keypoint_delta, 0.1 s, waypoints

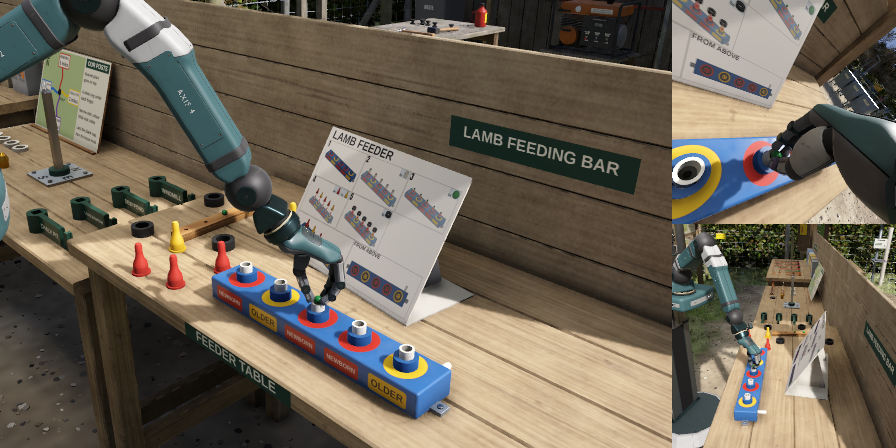R -23 601 1030, 0 100 0, 100 0 3, 8, tips 15 32 124, 24 56 126, 6 55 125. Base. Camera 698, 0 41 91, 100 -1 0

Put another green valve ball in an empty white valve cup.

R499500500505500500496500500t500499500i500498499m500499499 B499500500
